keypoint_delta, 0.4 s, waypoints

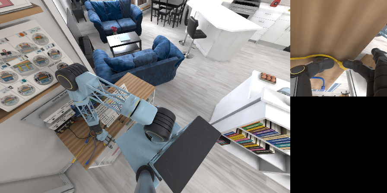R -413 1071 149, 0 95 -32, 96 -8 -26, 20, tips 0 -23 158, 30 97 176, 0 20 160, -30 96 176. Base. Camera 1898, 0 84 54, 100 0 0

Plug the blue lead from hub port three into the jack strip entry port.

R500496500495501501504500499t500500500i500506497m500500500r500508496 B500500500
